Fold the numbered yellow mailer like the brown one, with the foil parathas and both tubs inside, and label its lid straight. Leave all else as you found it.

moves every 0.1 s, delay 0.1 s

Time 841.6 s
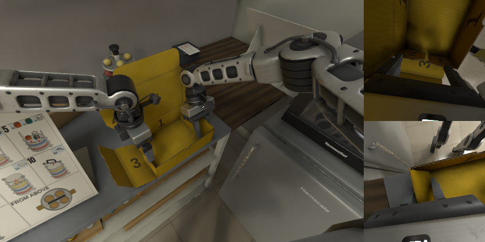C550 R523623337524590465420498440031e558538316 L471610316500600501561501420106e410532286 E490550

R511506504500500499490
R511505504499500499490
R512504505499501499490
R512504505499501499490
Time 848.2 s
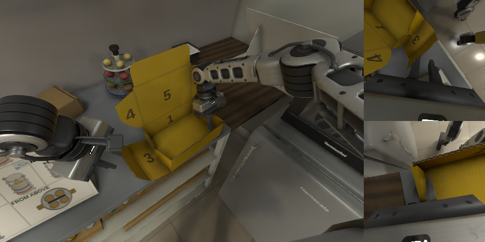C550 R534625347524592468421499438009e562540316 L461593295518595525468530410021e384525261 E490550

L498523498505517500500
L499524501505518499500
R504509498 L499524502505518499500
L500523503505517499500
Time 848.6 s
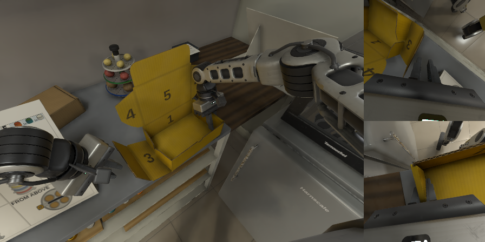C550 R534625347524592469421499438009e562540316 L460602292526593527446537424016e381529256 E490550

L501519503505517499500
L500514502505516499500
L499508502503510500500
hold
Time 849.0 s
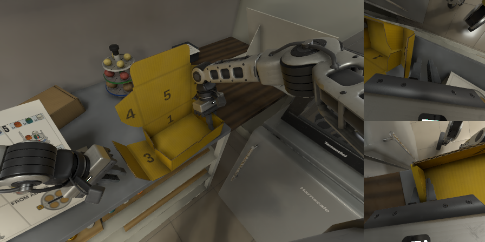C550 R534625346524592469421500438009e562540316 L461610293534590527430543444016e380532254 E490550

hold
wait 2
L500501503
L500501504
hold
